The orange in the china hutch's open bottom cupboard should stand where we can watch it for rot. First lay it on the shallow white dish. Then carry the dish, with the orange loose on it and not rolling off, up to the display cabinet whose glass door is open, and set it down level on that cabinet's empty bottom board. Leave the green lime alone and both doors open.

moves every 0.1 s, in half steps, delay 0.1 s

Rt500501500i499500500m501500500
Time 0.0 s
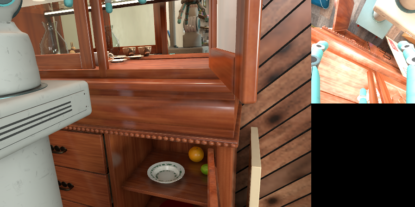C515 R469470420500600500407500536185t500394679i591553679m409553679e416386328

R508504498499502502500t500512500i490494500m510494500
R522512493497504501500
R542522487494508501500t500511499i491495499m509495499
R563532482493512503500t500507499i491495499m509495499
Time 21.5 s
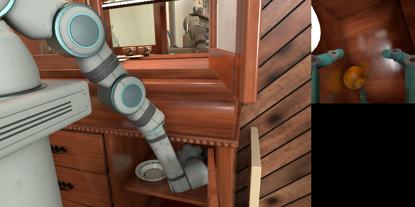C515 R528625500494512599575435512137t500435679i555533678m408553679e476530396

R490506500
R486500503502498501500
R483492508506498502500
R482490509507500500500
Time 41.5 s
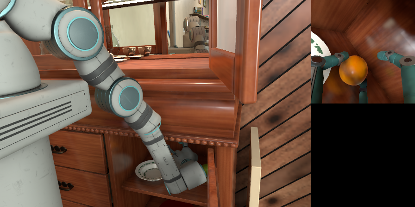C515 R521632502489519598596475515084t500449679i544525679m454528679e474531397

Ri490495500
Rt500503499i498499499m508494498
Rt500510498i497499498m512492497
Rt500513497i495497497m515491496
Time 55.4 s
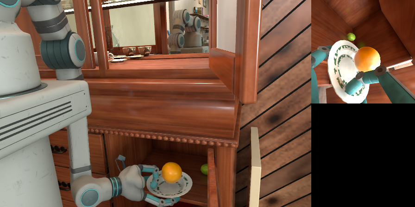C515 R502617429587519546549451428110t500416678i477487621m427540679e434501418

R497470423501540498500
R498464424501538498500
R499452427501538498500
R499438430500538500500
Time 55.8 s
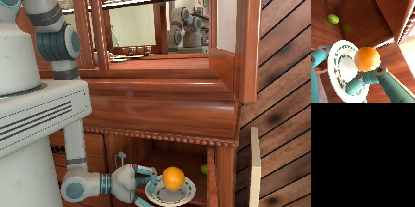C515 R502610412596518521527451417110t500416678i477487621m427540679e431495420

R500422440500534500500
R502410451499528497500
R504402466499522497500
R505398479499516497500
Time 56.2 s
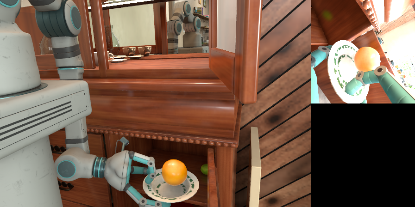C515 R502593399598519499509451413110t500416678i477487621m427540679e433479423

R505396486499512497500
R504394493
R505392496501506496500
R505392496501506496500
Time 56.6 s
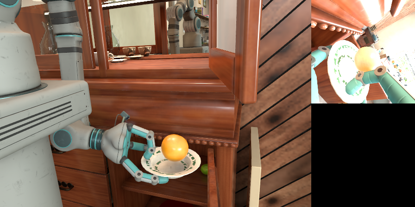C515 R503570397598520493504452413110t500416678i477487621m427540679e435455421

R504390498498506496500
R506390499498506496500
R506390499501506496500
R504390498501506496500
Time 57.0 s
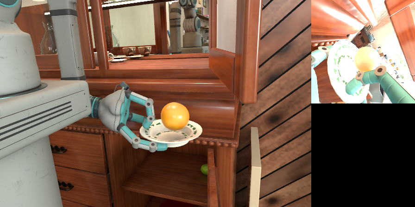C515 R504547396597520489500451413110t500416678i477487621m427540679e436430413

R504390498498506496500
R506390499498506496500
R506390499501506496500
R506390499501506496500
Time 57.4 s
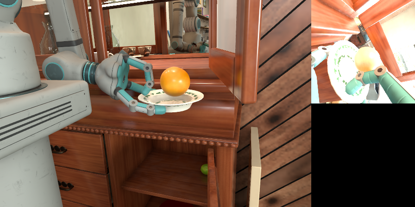C515 R505523395597519486497451413110t500416678i477487621m427540679e434407395

R507396504
R507402512499500497500
R506414523499496497500
R506430533499490497500
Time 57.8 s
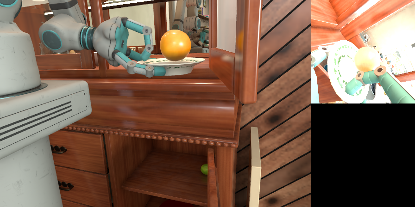C515 R506501397597519486497451413110t500416678i477487621m427540679e430391371

R509448552499482497500
R510464572499474497500
R509484583499470497500
R509504590501466498500
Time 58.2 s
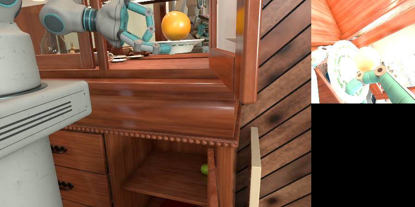C515 R508491410598518500510451413110t500416678i477487621m427540679e427387358

R510518596501462498500
R510524596501460498500
R510524596500460500500
R510524596500460500500
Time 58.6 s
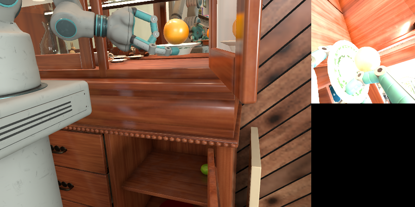C515 R510495432595518527532451419110t500416678i477487621m427540679e428388365

R512520597500460500500
R513518595500460500500
R514514597502460501500
R514512597502460501500
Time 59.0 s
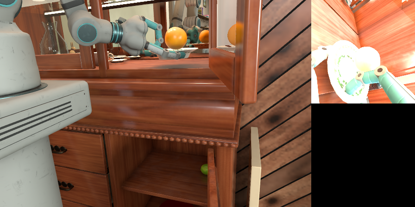C515 R512500454583518552553451431110t500416678i477487621m427540679e431392374

R516510591500464500500
R514508582500466500500
R513506569500472500500
R511504556500478500500
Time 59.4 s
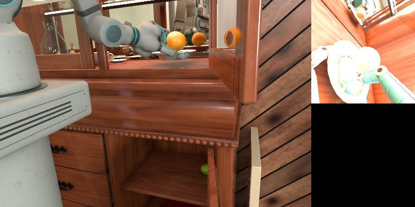C515 R515502474568518572569451447110t500416678i477487621m427540679e436396381

R506504541502482501500
R505502528502488501500
R503500514500494500500
hold
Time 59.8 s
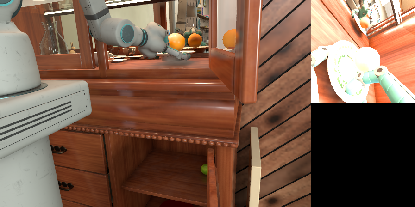C515 R516503482559518578575451455110t500416678i477487622m427540679e439398385

hold
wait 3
R502496501
hold
hold
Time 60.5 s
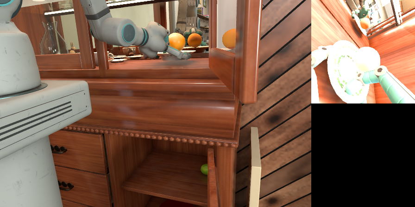C515 R516503482559518579575451455110t500416678i477487621m427540679e439398385

hold
R500504500
R500508500
R500512500
R500510500
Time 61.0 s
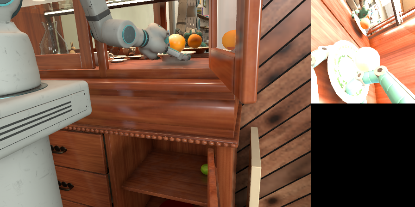C515 R516504482559518579575451455110t500416678i477487621m427540679e440399386

R500510500
R500504500502500501500
hold
R500498500
